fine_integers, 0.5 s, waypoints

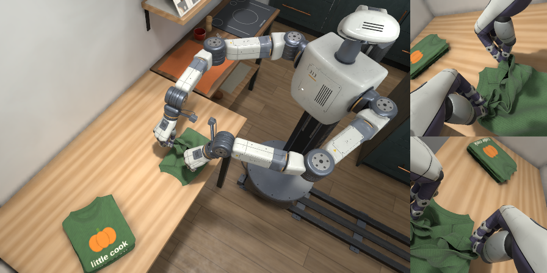R 710 -214 902, -17 5 -98, 96 22 -16, 0, tips 14 41 124, 22 49 125, 4 51 125, -12 47 122, -28 49 110. L 671 -97 904, -20 -19 -96, -90 41 11, 0, tips 14 -37 126, 20 -51 126, 3 -52 125, -13 -47 122, -28 -49 109. Base. Camera 1024 351 1917, -37 -42 -83, -81 59 7
71020,-21431,90173,-18614,-23158,1024,0,1412,4080,12351,2202,4942,12532,444,5055,12501,-1226,4737,12196,-2802,4886,10963,67081,-9728,90418,15629,-23965,769,0,1441,-3730,12562,1986,-5130,12581,305,-5173,12545,-1289,-4731,12196,-2792,-4937,10948,0,0,0

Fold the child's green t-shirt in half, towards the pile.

73033,-20760,86867,-18536,-22900,1798,0,1903,6825,11008,1840,3173,11682,482,4298,12095,-1225,4787,12192,-2794,4883,10963,68809,-8288,87031,15340,-23240,627,0,1927,-7192,10992,1940,-3265,11803,486,-4305,12105,-1284,-4761,12193,-2784,-4934,10948,0,1,1
